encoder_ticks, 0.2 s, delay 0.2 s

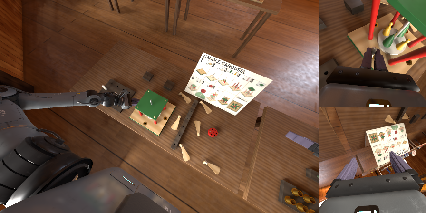R joints 65 87 -63 96 -51 20 96, 536 -464 301, 54 45 -71, -28 89 35, 94. L joints -7 82 -39 115 -6 3 -127, 397 309 71, 53 -55 -64, -72 -69 0, 13. Torso joints 425. Base. Head 30 69. Camera 208 28 772, 31 18 -93, 50 -87 0
2786,3034,1328,3144,1465,2278,3146,94,1963,2979,1604,3356,1976,2083,600,13,425,0,0,2048,2390,2830

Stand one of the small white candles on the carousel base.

2786,3034,1328,3144,1465,2278,3146,94,1965,2961,1600,3340,1971,2086,586,8,425,0,0,2048,2390,2830
